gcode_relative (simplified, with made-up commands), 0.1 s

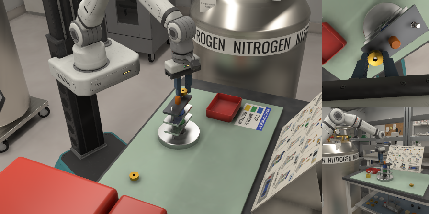R 668 14 173, -1 0 -100, -19 -98 0, 27. Base. Camera 1519 -741 900, -65 50 -57, 64 77 -5

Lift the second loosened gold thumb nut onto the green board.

G91 G1 X-0.1 Y0.2 Z5.6 A0.0 B0.0 C-0.2 S15.7
